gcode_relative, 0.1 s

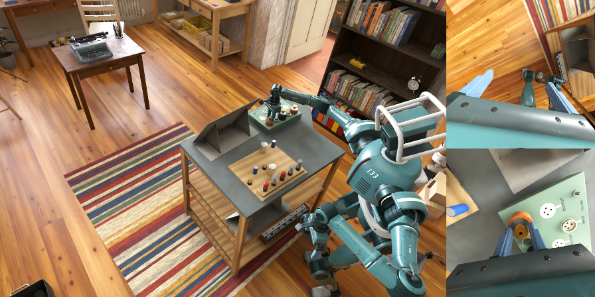R 419 -641 107, 0 0 -100, 44 -90 0, 33. L 367 271 208, 0 0 -100, 0 -100 0, 110. Base. Camera 770 847 1282, -3 -71 -70, -100 -1 5

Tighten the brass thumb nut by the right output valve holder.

T1 G91 G1 X0.0 Y0.0 Z0.0 A0.0 B0.0 C7.6 S33.2
